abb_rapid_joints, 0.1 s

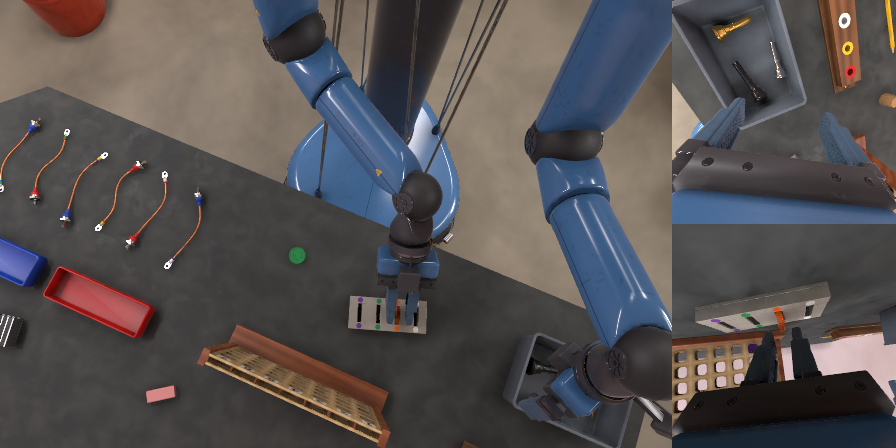R joints -50 2 90 -38 -55 52, 487 93 52, 77 13 -63, -17 99 0, 22. L joints 15 14 104 2 -105 -143, 540 328 139, 23 3 -97, 76 -63 16, 94. Torso joints 738. Camera 525 -10 855, -20 -5 -98, -24 97 0
T_ROB_R: MoveAbsJ [-49.8,1.7,90.0,-37.8,-54.9,52.1], vmax, fine, tool0;
T_ROB_R: g_MoveTo 21.9;
T_ROB_L: MoveAbsJ [14.5,14.0,104.2,1.9,-104.7,-142.6], vmax, fine, tool0;
T_ROB_L: g_MoveTo 94.0;
Set_torso [738.1];

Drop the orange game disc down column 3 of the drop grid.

T_ROB_R: MoveAbsJ [-49.5,2.3,87.4,-38.4,-53.1,53.2], vmax, fine, tool0;
